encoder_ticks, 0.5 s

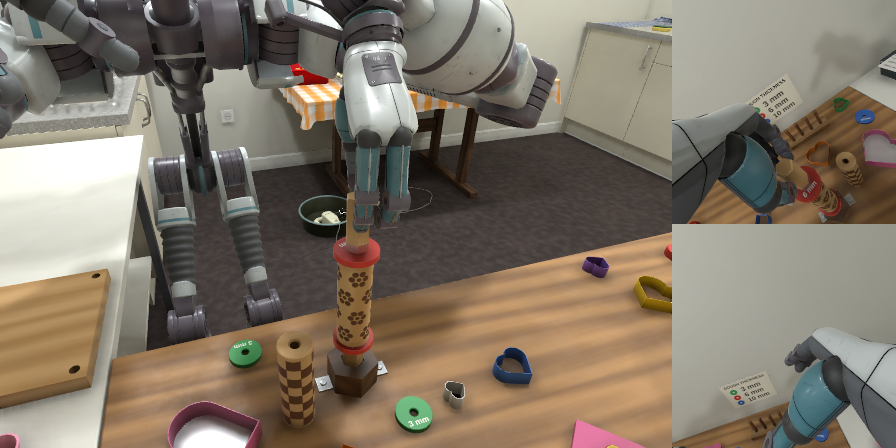R joints 90 35 -25 134 48 -102 101, 651 -78 467, 35 69 -63, 90 -43 4, 119, tips 21 -14 152, 30 130 154, 6 130 155. L joints 100 53 -51 129 62 -99 59, 638 174 300, -1 -1 -100, -100 7 1, 25, tips 21 -35 153, 34 -81 155, 9 -79 155. Torso joints 410. Camera 1022 5 539, -80 28 -54, 32 95 1
3072,2446,1767,3577,2589,892,3200,119,21,-14,152,30,130,154,6,130,155,3185,2647,1473,3515,2749,924,2720,25,21,-35,153,34,-81,155,9,-79,155,410

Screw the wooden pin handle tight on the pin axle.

3069,2447,1767,3577,2588,893,3199,119,21,-14,152,30,130,154,6,130,155,3180,2675,1475,3503,2803,1016,2579,7,22,-47,150,33,-73,153,9,-73,152,411
